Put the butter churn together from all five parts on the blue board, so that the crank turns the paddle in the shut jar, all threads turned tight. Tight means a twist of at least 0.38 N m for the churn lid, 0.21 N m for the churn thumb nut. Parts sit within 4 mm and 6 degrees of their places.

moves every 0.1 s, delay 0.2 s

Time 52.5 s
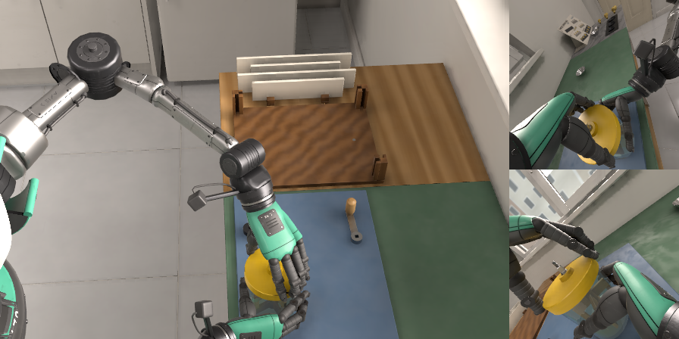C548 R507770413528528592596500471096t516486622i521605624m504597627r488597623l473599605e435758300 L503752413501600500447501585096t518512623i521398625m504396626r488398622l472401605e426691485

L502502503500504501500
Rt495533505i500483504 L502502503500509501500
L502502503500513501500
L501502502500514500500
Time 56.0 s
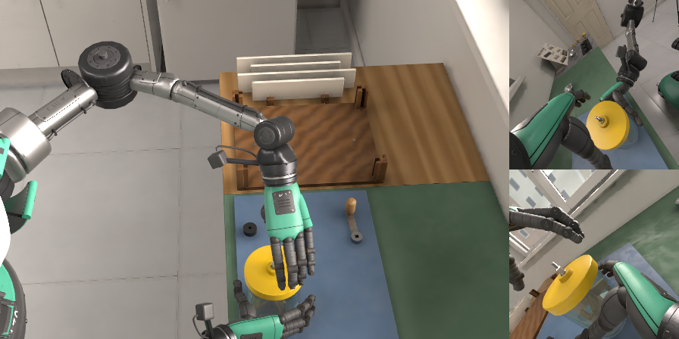C548 R507770412526528592596500473096t514476616i521618617m504617618r487617615l473610598e435757299 L508743421500600500479500598096t517529614i521379615m504378616r488382615l471381591e432693481

Rl500503498 L535512543500471500500t498499500e499501501
L535511542500472500500e502502498
L534513542500472500500e505502496
L534513543500471499500e506502495
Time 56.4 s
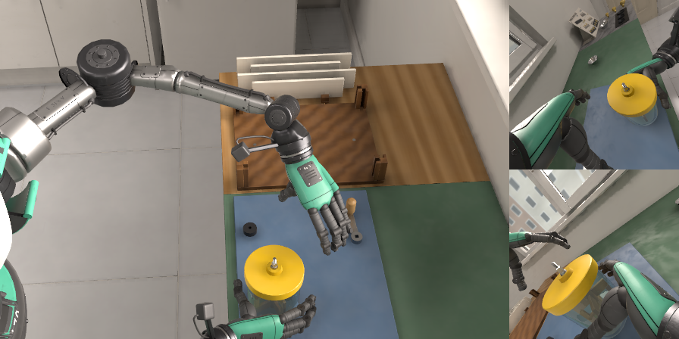C548 R507770413526528592596500473096t515476616i521618617m504618618r487618615l472614595e435757299 L522747438499600500442500581096t515527614i521379615m504379616r487378612l472382591e430693482

L535513543501471499500e510503491
L535512542501471500500e515503486
L534513541500472500500e518505482
L530512537500475499500
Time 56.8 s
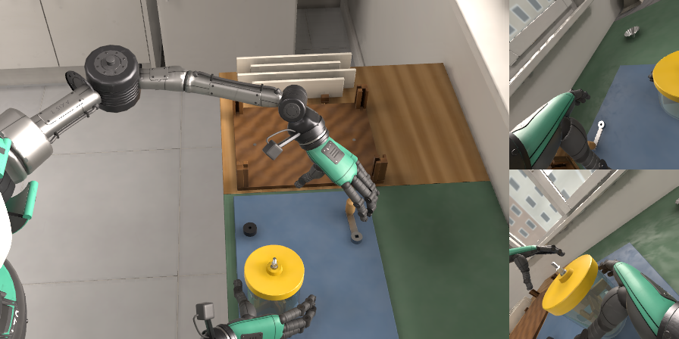C548 R507770413526528592596500473096t515476616i521618617m504618618r487618615l472614595e435757299 L536752456500600500414500552096t515527614i521379615m504379616r487378612l472382591e433694479

L524510529501480499500
L515506518501487500500
L507503508
hold
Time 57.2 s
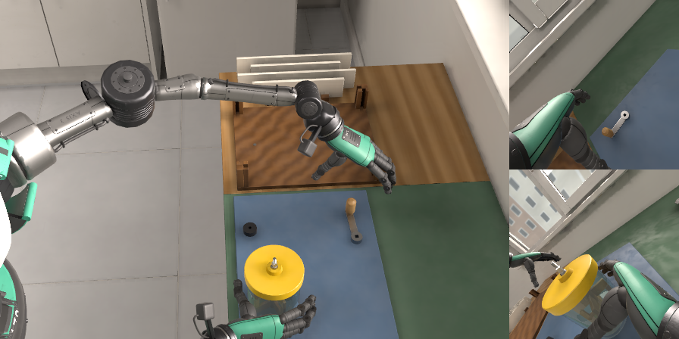C548 R507771413526528592596500473096t515476616i521618617m504618618r487618615l472614595e435757299 L547756470500600499402500522096t515527614i521379615m504379616r487378612l472382591e441696472

hold
hold
hold
hold
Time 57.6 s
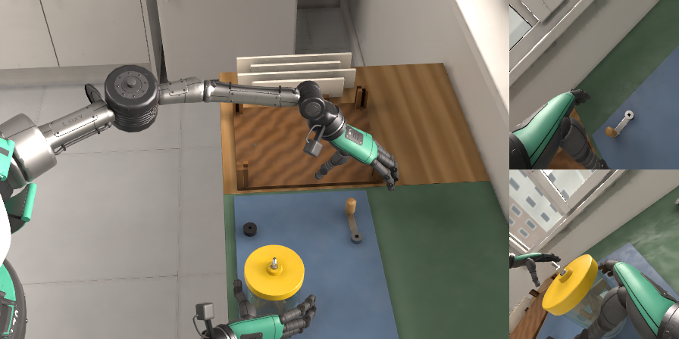C548 R507771413526528592596500473096t515476616i521618617m504618618r487618615l472614595e435757299 L548757471500600500402500519096t515527614i521379615m504379616r487378612l472382591e442697470

hold
Lt500498501i500502502m500501501r500503501
Lt500494505i501507506m501505504r500523505l500510508
Lt500489507i502512508m502510507r501566492l503543515
Lt500487507i502512507m502513508r502574465l506572495
Lt503491504i501509504r502550453l507565462
Lt500495502l508533455
